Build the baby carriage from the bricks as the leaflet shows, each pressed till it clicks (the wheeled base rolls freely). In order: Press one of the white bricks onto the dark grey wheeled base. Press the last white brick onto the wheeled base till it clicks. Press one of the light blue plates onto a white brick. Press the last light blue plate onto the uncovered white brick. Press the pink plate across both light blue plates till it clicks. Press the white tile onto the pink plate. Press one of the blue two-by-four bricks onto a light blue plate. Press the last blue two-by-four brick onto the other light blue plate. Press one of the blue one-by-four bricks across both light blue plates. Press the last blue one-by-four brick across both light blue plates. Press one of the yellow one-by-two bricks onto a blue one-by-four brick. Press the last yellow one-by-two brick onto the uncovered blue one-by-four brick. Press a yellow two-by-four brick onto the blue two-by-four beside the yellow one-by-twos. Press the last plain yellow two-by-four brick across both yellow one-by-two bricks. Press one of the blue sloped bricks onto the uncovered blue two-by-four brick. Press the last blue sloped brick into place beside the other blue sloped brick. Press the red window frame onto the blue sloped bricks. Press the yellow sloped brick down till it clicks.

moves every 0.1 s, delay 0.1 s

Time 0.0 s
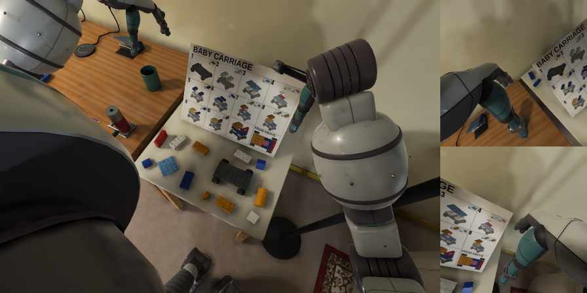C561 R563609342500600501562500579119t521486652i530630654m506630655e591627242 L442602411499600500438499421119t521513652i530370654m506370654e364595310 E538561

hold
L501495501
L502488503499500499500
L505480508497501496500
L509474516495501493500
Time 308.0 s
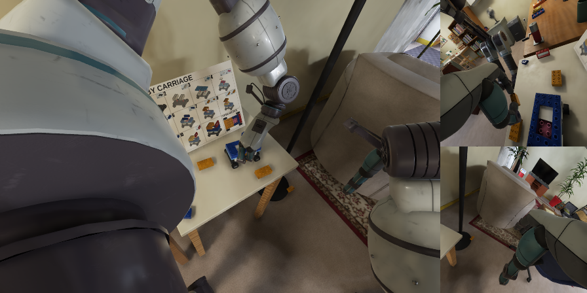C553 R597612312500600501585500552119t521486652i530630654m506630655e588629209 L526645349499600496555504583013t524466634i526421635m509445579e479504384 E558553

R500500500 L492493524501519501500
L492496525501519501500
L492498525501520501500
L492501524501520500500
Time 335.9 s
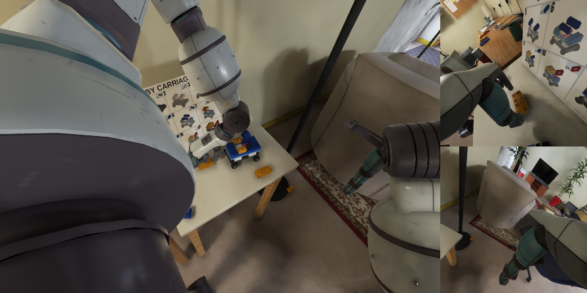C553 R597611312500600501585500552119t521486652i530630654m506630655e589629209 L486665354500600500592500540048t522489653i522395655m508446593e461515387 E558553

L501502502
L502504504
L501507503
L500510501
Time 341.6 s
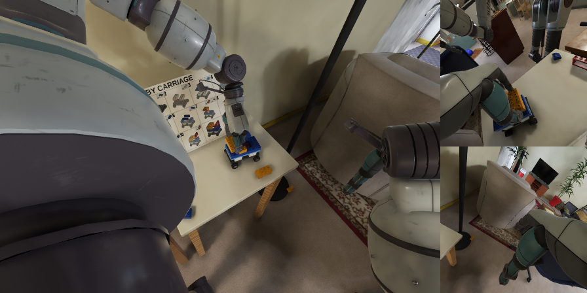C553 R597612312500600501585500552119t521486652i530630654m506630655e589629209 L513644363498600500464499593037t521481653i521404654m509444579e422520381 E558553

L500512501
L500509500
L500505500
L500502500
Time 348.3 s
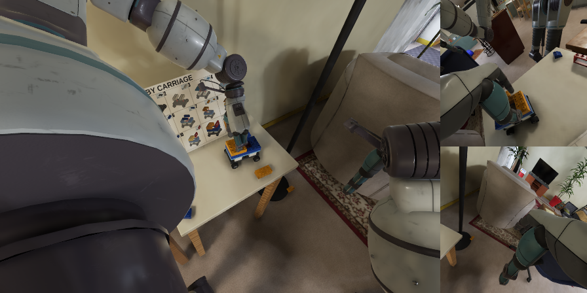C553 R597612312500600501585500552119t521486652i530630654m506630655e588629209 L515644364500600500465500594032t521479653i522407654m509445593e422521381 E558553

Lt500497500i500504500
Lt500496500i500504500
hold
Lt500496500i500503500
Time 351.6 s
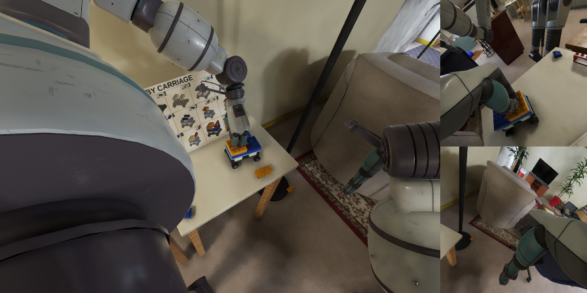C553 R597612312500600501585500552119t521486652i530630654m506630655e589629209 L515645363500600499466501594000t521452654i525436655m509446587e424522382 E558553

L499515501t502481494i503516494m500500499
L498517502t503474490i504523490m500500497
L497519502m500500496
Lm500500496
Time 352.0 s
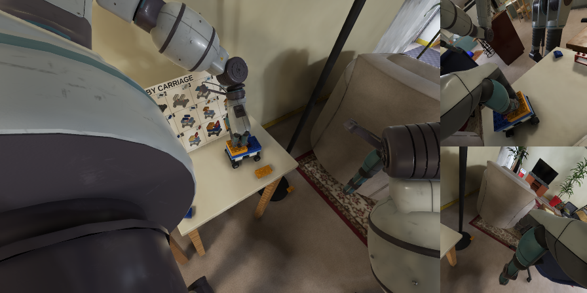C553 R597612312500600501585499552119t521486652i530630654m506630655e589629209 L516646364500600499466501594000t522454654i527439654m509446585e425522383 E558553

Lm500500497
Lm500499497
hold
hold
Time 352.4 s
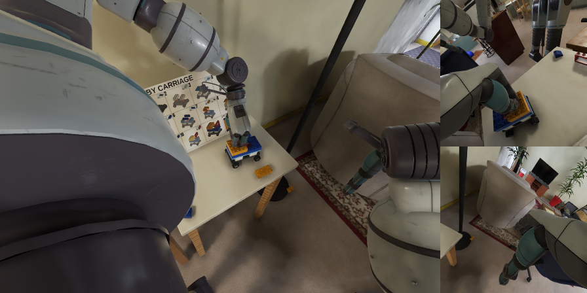C553 R597612312500600501585500552119t521486652i530630654m506630655e589629209 L516646364500600499466501594000t521454654i527440654m509445580e425522383 E558553

hold
L496514502
L496509502m500500499
L497505502e496505499
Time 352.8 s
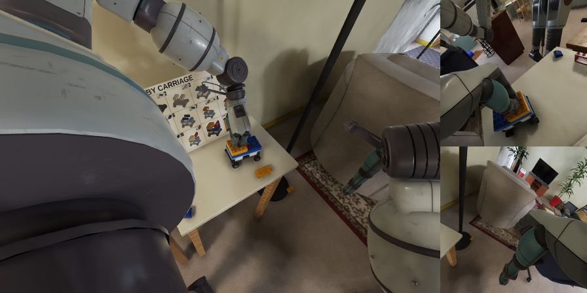C553 R597612312500600501585500552119t521486652i530630654m506630655e589629209 L516646364500600499466501594000t521454654i527440654m509445579e425522383 E558553

L498502501e493504498
Le496502499
hold
hold
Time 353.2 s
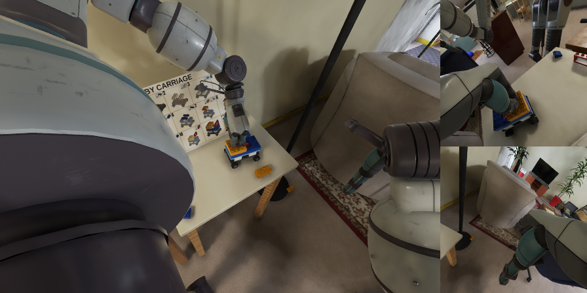C553 R596611311500600501585500552119t521486652i530630654m506630655e588629209 L514645363500600499465501594000t521452654i527439654m509445578e422522381 E558553

L500502501
hold
Lt501494499i499499500m500500501
Lm500501505
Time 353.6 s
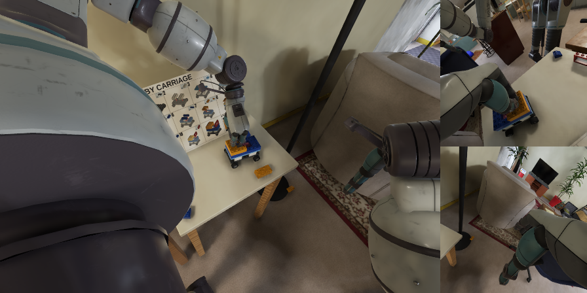C553 R596611311500600501585500552119t521486652i530630654m506630655e588629209 L514645363500600499466501594000t520452653i527439654m509445578e422522381 E558553

L499502500t502489497i500504498m500501508
Lt504473490i504521491m500500503
Li504522491m500499498
Li505524490m500500496
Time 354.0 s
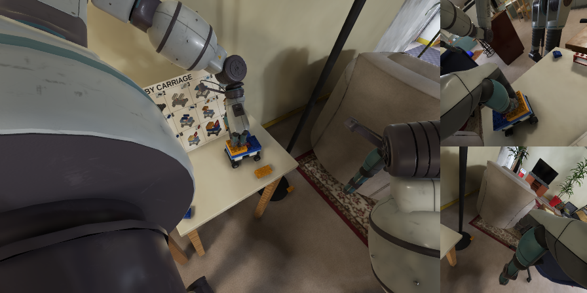C553 R596611311500600501585500552119t521486652i530630654m506630655e588629209 L514645363500600499466500594000t520451654i525437654m509446585e422522381 E558553

Lm500500497
L500498499t504479492i503519492
L501491499500502500500t502501499i499494501m500500504
L505486497500507500500t502522501i495467503m500501509
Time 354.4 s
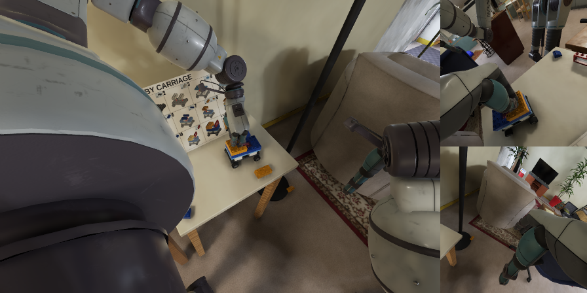C553 R596611311500600501585500552119t521486652i530630654m506630655e588629209 L514644363500600499466500594000t519451654i526439654m509445580e422522381 E558553

L510486495500513500500t502531501i496459501m500501510
L514491492500517500500t501533500i497471500m500500508
L517497491500519500500t500521499i499483498m500500503
L518501490500520501500i498493498m500499502
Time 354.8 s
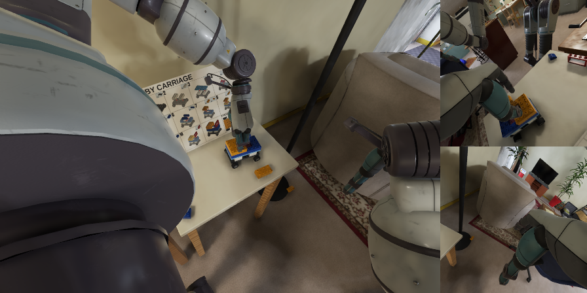C553 R597611311500600501585499552119t521486652i530630654m506630655e589629209 L518639361500600500481500598035t522479655i523402656m509446591e430517383 E558553

L518503490500519500500
L517504490500519500500
L516505490500519500500
L516506490501519500500
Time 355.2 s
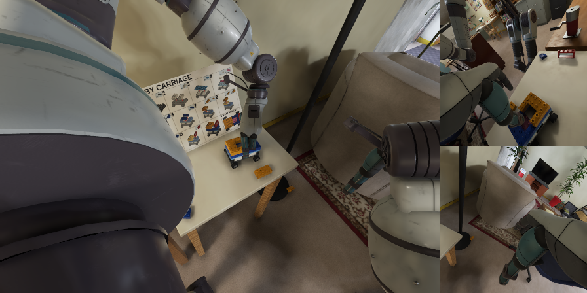C553 R596611311500600500585500552119t521486652i530630654m506630655e588629209 L525640357500600500509500600049t522490654i521395654m509445593e450511386 E558553

L517508491501519500500
L517510491500519500500
L515511491500519500500
Re500499500 L514511492500519500500e539505497
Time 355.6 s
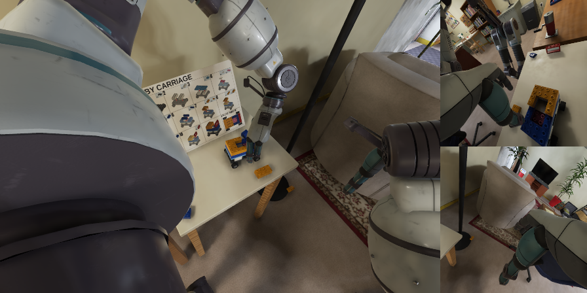C553 R596611311500600501585500552119t521486652i530630654m506630655e588629209 L532643353500600500537500593049t522490654i521395654m509445593e469510386 E558553

L514512492500519500500
L513514492500519500500
L513515493501519500500
L512515494501519500500
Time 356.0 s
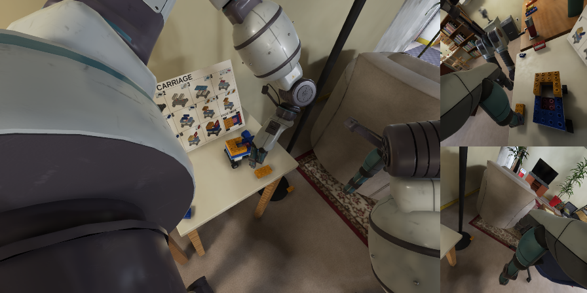C553 R597611311500600500585500552119t521486652i530630654m506630655e589629209 L538649349500600500561500579049t522490654i521395654m509445593e486512384 E558553

L511516494500519500500
L508518495500519500500
L507519496501519500500e527513493
L505519497501516500500e514519498
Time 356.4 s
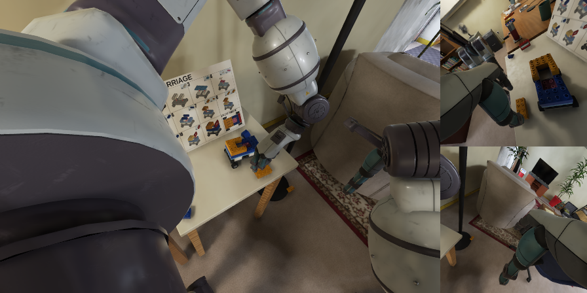C553 R596611311500600501585500552119t521486652i530630654m506630655e588629209 L542656347500600500581500559049t522490654i521395654m509445593e501515381 E558553

L503519498500511500500e508522500
L500517500500506500500e506517500
L500509500500503499500
hold
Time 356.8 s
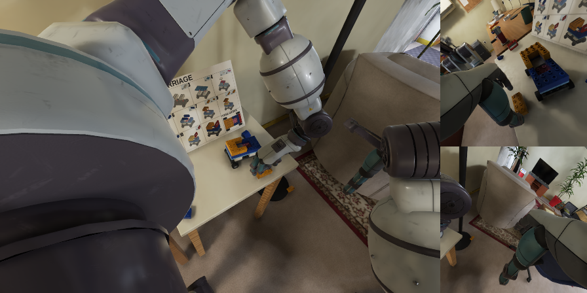C553 R597612312500600501585500552119t521486652i530630654m506630655e589629209 L544664346499600500590501544049t522490654i521395654m509445593e507523380 E558553

hold
hold
L500504501
L500508502501500501500
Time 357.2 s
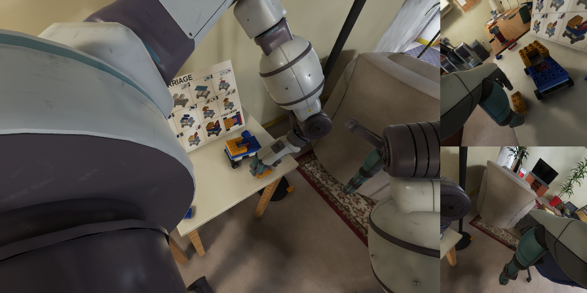C553 R597611312500600501585500552119t521486652i530630654m506630655e589629209 L544664346500600500590500543049t522490654i521395654m509445593e506523380 E558553

L500511502
L500510500
L500507500
L500504500
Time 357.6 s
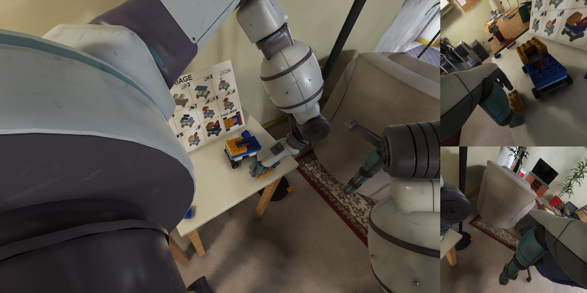C553 R597611312500600501585500552119t521486652i530630654m506630655e588629209 L544668346499600501590500543049t522490654i521395654m509445593e508526380 E558553

L500503500
hold
hold
hold
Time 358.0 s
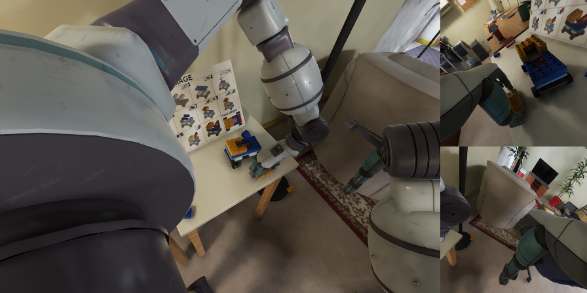C553 R597611312500600501585500552119t521486652i530630654m506630655e589629209 L544669347499600501590500543049t522490654i521395654m509445593e509526380 E558553

Lt500497499i500504500
Lt500495499i500506500
Lt500495500
Lt499495500i500505500
Lt499496500i500505500
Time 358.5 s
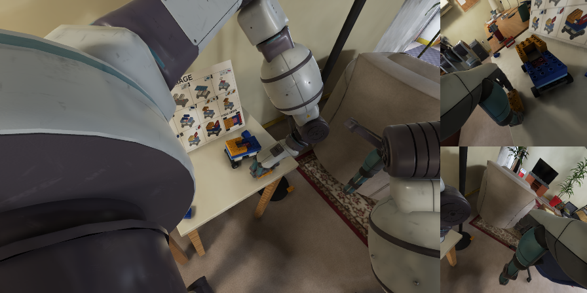C553 R597611312500600501585500552119t521486652i530630654m506630655e589629209 L544669347499600501590500543041t522485653i521400654m509445593e509526380 E558553

Lt500496500i500505500
Lt501495500i501505500m500500499
Lt501484498i502515498m500500496
Lt502474496i504525496
Lt502472495i504527495m500500496
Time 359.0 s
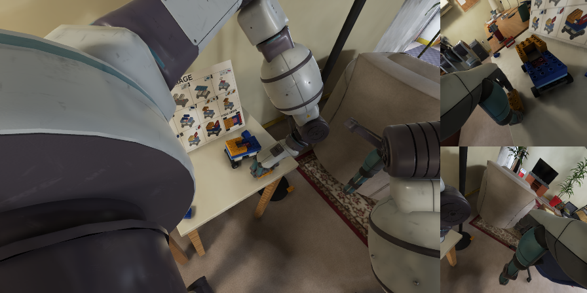C553 R597611312500600501585500552119t521486652i530630654m506630655e588629209 L544669347499600501590500543038t521483653i521403654m509445591e509526380 E558553

Lt502471495i504529494m500500496
Lm500500496
Lm500500496
Lm500500496
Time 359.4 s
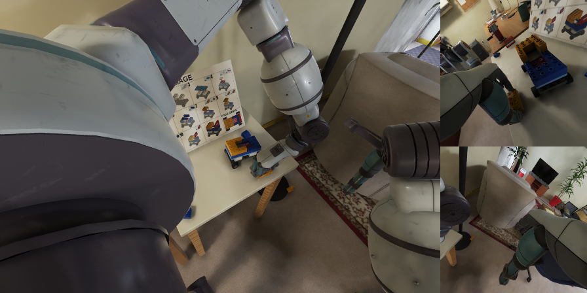C553 R597611312500600501585500552119t521486652i530630654m506630655e588629209 L544669347499600501590500543036t521481653i522404654m509445586e509526380 E558553

hold
L500495500500499500500t503471494m500500496
L500487500500498500500
L499479501500494500500
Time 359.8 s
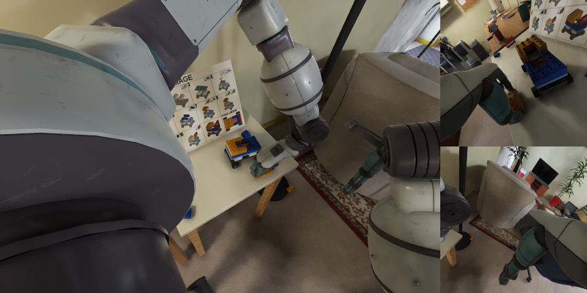C553 R597611312500600501585500552119t521486652i530630654m506630655e588629209 L544669346499600501590500544036t521481653i522404654m509445582e509526380 E558553

L498476501500487500500m500499498
L497476501499482500500
L497477503499481500500
L496479504500480500500e466492509
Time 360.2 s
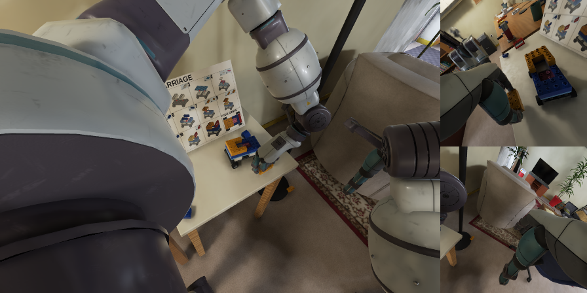C553 R597611312500600501585500552119t521486652i530630654m506630655e588629209 L544659347500600501582500558037t521481653i522404654m509444579e501520382 E558553

L495479504500480500500
L493480505499480500500
L492480506499481500500
L490481507500481500500
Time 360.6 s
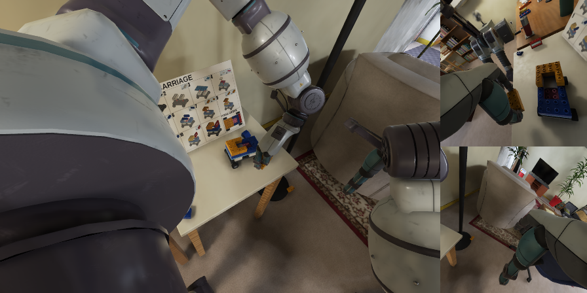C553 R597612312500600501585500552119t521486652i530630654m506630655e588629209 L542651349499600501562500579037t521481653i522404654m509444578e487517385 E558553

L490482508500481500500
L489484508499480500500
L487485510499480500500
L486486511500480500500e454500502
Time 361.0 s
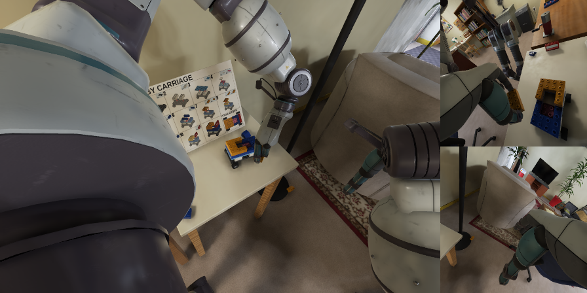C553 R597612312500600501585500552119t521486652i530630654m506630655e588629209 L537643352499600501537500593037t521481653i522404654m509444578e471514387 E558553

L486488511500481500500e454505501
L485491512500481500500e454507499
Re500500500 L484493513500481500500e454506497
L483496513500480500500
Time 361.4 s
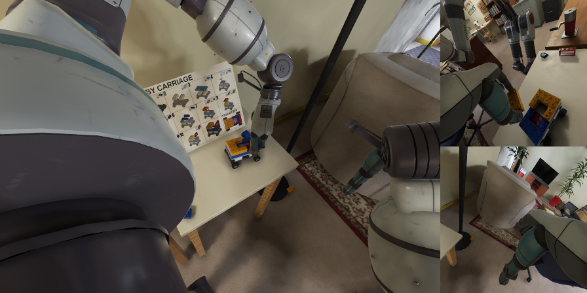C553 R597612312500600501585500552119t521486652i530630654m506630655e589629208 L532638357499600500510500600037t521481653i522404654m509444578e452515387 E558553

L483500512499481500500
L485500513500481499500
L485507512500481500500
L487512509500483500500
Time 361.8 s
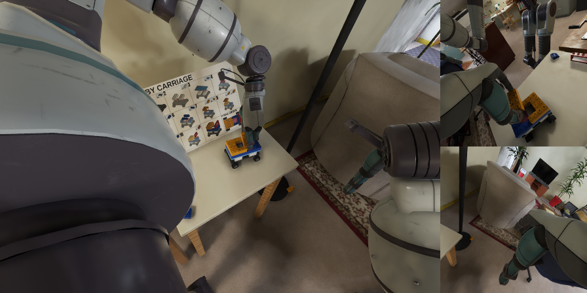C553 R597611312500600501585500552119t521486652i530630654m506630655e588629209 L525637362499600500481500598037t521481653i522404654m509444578e433520384 E558553

L492516506500488500500
L497514503500493500500t504471495
L499508502
hold
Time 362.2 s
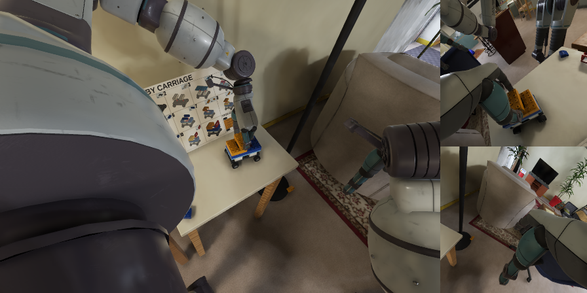C553 R597611312500600501585500552119t521486652i530630654m506630655e589629209 L521642365499600499463500593037t522481653i522404654m509444578e425525382 E558553

L500499500
hold
hold
L500501501501502500500
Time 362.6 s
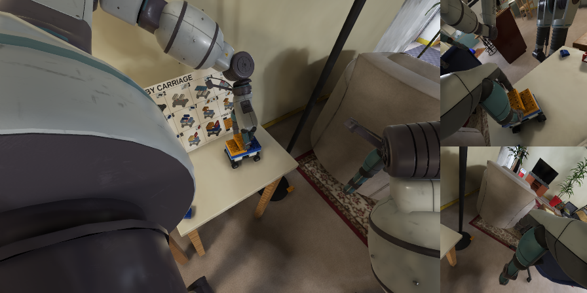C553 R597611312500600501585500552119t521486652i530630654m506630655e588629209 L521643365499600500463500593037t523481653i522404654m509444578e424525382 E558553

L500502502501504500500
L500502502
L500502501t501471494
L500502500
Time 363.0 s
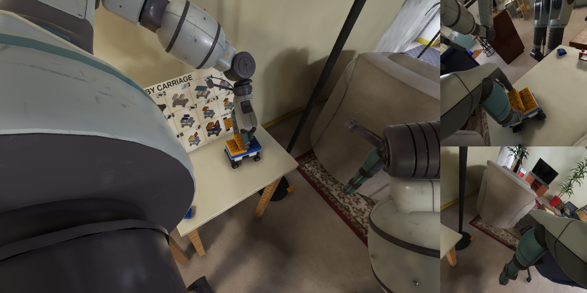C553 R597611312500600501585500552119t521486652i530630654m506630655e588629209 L521643366499600500466499594037t523481653i522404654m509444578e426524383 E558553

hold
hold
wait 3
L499500501499500500500
L499501501
